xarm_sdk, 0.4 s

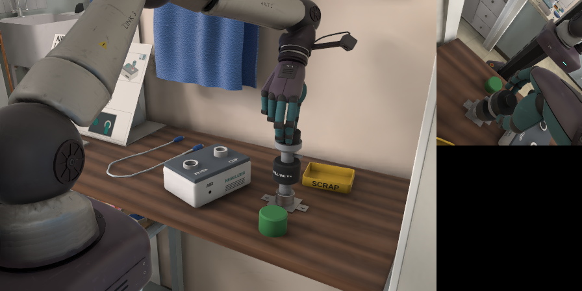R 555 -113 170, 0 0 -100, -99 -14 0, 49, tips 15 15 124, 23 81 126, 6 77 125, -10 40 66, -21 39 59. Base. Camera -189 -396 489, 78 47 -41, 51 -86 -1
arm.set_servo_cartesian([555.4, -112.8, 169.7, 179.9, 0.2, -81.8])
arm.set_gripper_position(438)
arm.move_thumb(15.1, 14.8, 124.3)
arm.move_index(23.2, 81.4, 125.8)
arm.move_middle(6.1, 77.2, 125.5)
arm.move_ring(-9.6, 40.1, 65.7)
arm.move_little(-21.4, 39.4, 59.3)
base.move(0.0, 0.0, 0.0)

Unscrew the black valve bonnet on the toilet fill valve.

arm.set_servo_cartesian([555.8, -112.4, 169.0, 179.9, 0.2, -81.8])
arm.set_gripper_position(348)
arm.move_thumb(14.9, 18.5, 124.4)
arm.move_index(23.2, 73.3, 125.8)
arm.move_middle(6.1, 74.4, 125.6)
arm.move_ring(-9.8, 40.0, 64.9)
arm.move_little(-21.2, 39.4, 59.4)
base.move(-0.2, -0.1, 0.0)
